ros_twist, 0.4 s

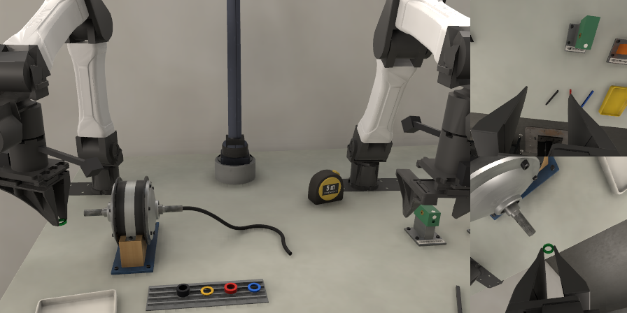R 320 -312 68, -2 -4 -100, 96 -29 -1, 20. L 397 296 111, -1 -3 -100, 2 100 -3, 75. Camera 1006 -24 438, -93 2 -36, 3 100 0

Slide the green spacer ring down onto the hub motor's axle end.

right_twist: {linear: {x: 0.000, y: 0.027, z: 0.115}, angular: {x: 0.10, y: -0.02, z: 0.84}}
right_gripper: {position: 0.019}
left_twist: {linear: {x: 0.000, y: 0.000, z: 0.000}, angular: {x: 0.00, y: 0.00, z: 0.00}}
left_gripper: {position: 0.075}
